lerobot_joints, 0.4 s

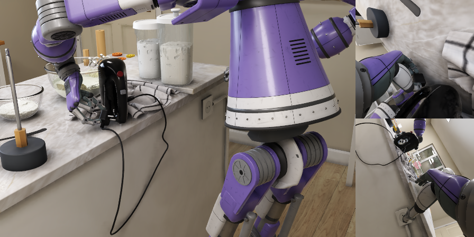R joints -11 76 -29 119 48 15 -34, 333 -224 906, 64 16 -75, 30 85 43, 96, tips 15 -12 123, 21 106 124, 4 106 125, -13 107 122. L joints 80 58 -94 76 104 -94 120, 343 314 899, -30 -72 -62, 55 -67 51, 32, tips 15 -22 124, 24 -66 125, 6 -72 125, -10 -43 56. Torso joints 516. Base. Camera -821 746 1346, 80 -49 -36, -53 -85 -2
{"right_j1.pos": -10.5, "right_j2.pos": 75.8, "right_j3.pos": -28.6, "right_j4.pos": 118.6, "right_j5.pos": 48.5, "right_j6.pos": 15.1, "right_j7.pos": -33.7, "right_grip.pos": 100, "right_thumb_x.pos": 15.5, "right_thumb_y.pos": -12.3, "right_thumb_z.pos": 122.7, "right_index_x.pos": 20.9, "right_index_y.pos": 105.6, "right_index_z.pos": 124.1, "right_middle_x.pos": 3.8, "right_middle_y.pos": 106.1, "right_middle_z.pos": 125.4, "right_ring_x.pos": -12.7, "right_ring_y.pos": 107.1, "right_ring_z.pos": 122.0, "left_j1.pos": 79.6, "left_j2.pos": 58.4, "left_j3.pos": -94.3, "left_j4.pos": 76.4, "left_j5.pos": 104.5, "left_j6.pos": -94.1, "left_j7.pos": 119.7, "left_grip.pos": 33, "left_thumb_x.pos": 15.2, "left_thumb_y.pos": -21.7, "left_thumb_z.pos": 123.9, "left_index_x.pos": 23.6, "left_index_y.pos": -65.6, "left_index_z.pos": 124.5, "left_middle_x.pos": 6.2, "left_middle_y.pos": -72.0, "left_middle_z.pos": 125.5, "left_ring_x.pos": -10.0, "left_ring_y.pos": -42.8, "left_ring_z.pos": 55.8, "t1.pos": 515.8, "forward.pos": 0.0, "left.pos": 0.0, "turn_left.pos": 0.0}

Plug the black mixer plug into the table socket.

{"right_j1.pos": -10.5, "right_j2.pos": 75.8, "right_j3.pos": -28.5, "right_j4.pos": 118.6, "right_j5.pos": 48.5, "right_j6.pos": 15.1, "right_j7.pos": -33.7, "right_grip.pos": 100, "right_thumb_x.pos": 15.5, "right_thumb_y.pos": -12.3, "right_thumb_z.pos": 122.7, "right_index_x.pos": 20.9, "right_index_y.pos": 105.5, "right_index_z.pos": 124.1, "right_middle_x.pos": 3.7, "right_middle_y.pos": 106.9, "right_middle_z.pos": 125.3, "right_ring_x.pos": -12.6, "right_ring_y.pos": 107.1, "right_ring_z.pos": 122.0, "left_j1.pos": 79.6, "left_j2.pos": 58.4, "left_j3.pos": -94.3, "left_j4.pos": 76.4, "left_j5.pos": 104.5, "left_j6.pos": -94.1, "left_j7.pos": 119.7, "left_grip.pos": 18, "left_thumb_x.pos": 16.3, "left_thumb_y.pos": -34.5, "left_thumb_z.pos": 121.3, "left_index_x.pos": 23.3, "left_index_y.pos": -62.7, "left_index_z.pos": 123.9, "left_middle_x.pos": 6.0, "left_middle_y.pos": -63.1, "left_middle_z.pos": 122.5, "left_ring_x.pos": -9.9, "left_ring_y.pos": -42.5, "left_ring_z.pos": 56.0, "t1.pos": 515.8, "forward.pos": 0.1, "left.pos": 0.1, "turn_left.pos": 0.0}
